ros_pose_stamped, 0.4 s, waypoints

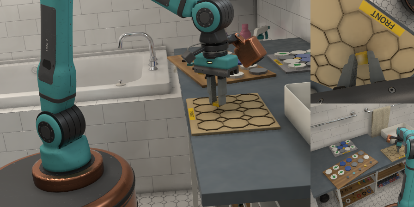R 459 -487 42, 0 0 -100, -46 89 0, 20. Camera 16 -1504 415, 24 92 -32, 95 -29 -9
pose: {position: {x: 0.4585, y: -0.4869, z: 0.0424}, orientation: {x: -0.235, y: 0.972, z: 0.000, w: 0.002}}
gripper: {position: 0.0204}

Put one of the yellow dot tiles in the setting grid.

pose: {position: {x: 0.4579, y: -0.4889, z: 0.0264}, orientation: {x: -0.235, y: 0.972, z: 0.000, w: 0.001}}
gripper: {position: 0.0005}
